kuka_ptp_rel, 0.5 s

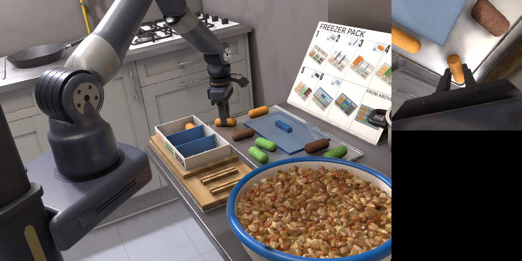R joints 5 63 71 0 46 -111, 588 -50 792, 0 0 -100, -96 -26 0, 29. Torso joints 526. Base. Camera -454 -709 1347, 72 55 -43, 54 -83 -14

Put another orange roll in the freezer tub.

PTP_REL {A1 -0.53, A2 -10.08, A3 4.21, A4 0.68, A5 7.39, A6 5.12}
GRIP(20.1)
